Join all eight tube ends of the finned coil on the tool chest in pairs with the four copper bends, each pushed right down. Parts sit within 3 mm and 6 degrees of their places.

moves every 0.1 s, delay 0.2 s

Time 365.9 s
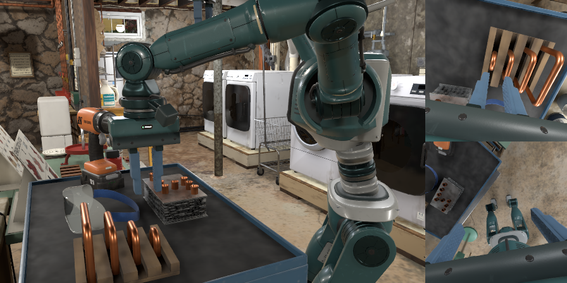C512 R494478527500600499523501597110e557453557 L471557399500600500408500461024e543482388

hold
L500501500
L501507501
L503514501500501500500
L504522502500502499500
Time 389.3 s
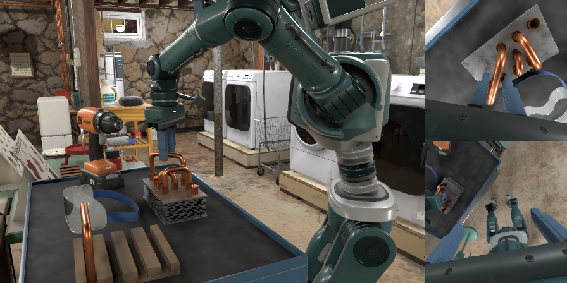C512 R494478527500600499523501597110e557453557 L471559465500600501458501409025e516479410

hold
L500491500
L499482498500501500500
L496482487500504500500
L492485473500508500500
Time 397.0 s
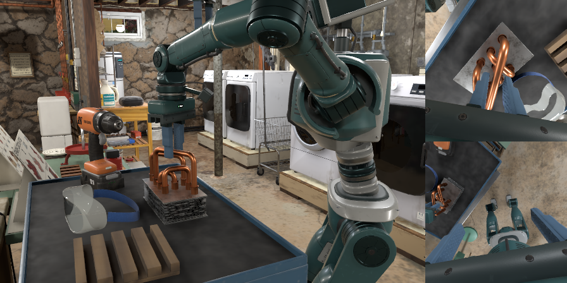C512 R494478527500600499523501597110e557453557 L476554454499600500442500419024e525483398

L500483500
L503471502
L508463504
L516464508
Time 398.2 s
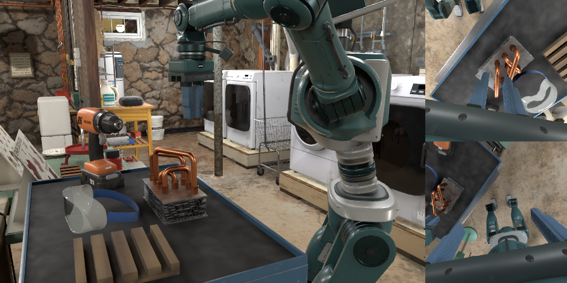C512 R494478527500600499523501597110e557453557 L487533459499600500442500419024e532476398

hold
hold
hold
hold
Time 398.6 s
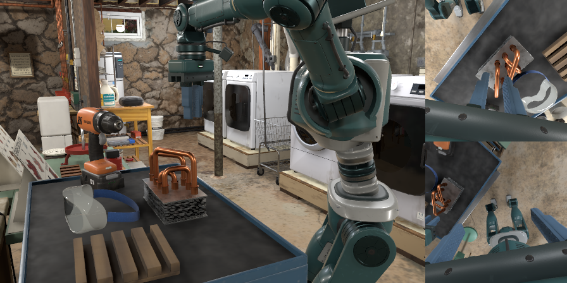C512 R494478527500600499523501597110e557453557 L487533459499600500442500419024e532476398

hold
hold
hold
hold
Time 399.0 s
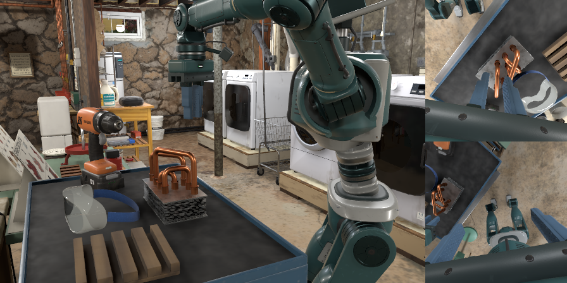C512 R494478527500600499523501597110e557453557 L487533459499600500442500419024e532476398

done
